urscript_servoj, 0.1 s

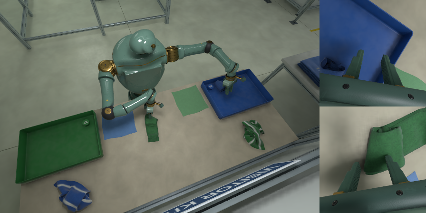R joints 93 16 -92 120 110 -123 78, 411 -35 50, 24 -10 -97, 90 -36 26, 51. L joints 135 94 -110 99 108 -95 53, 478 585 175, 40 13 -91, 33 -94 1, 36. Torso joints 230. Base. Camera 857 -163 1094, -42 19 -89, 34 94 4
servoj([1.6209, 0.2865, -1.6061, 2.0962, 1.9200, -2.1516, 1.3535]) # right
rq_move(137) # right
servoj([2.3591, 1.6371, -1.9238, 1.7252, 1.8936, -1.6534, 0.9287]) # left
rq_move(171) # left
set_torso([0.230])
set_base([0.000, 0.000, 0.0000])

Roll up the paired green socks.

servoj([1.5965, 0.2745, -1.6457, 2.0973, 1.8482, -2.1576, 1.3770]) # right
rq_move(148) # right
set_base([0.000, 0.000, -0.0001])
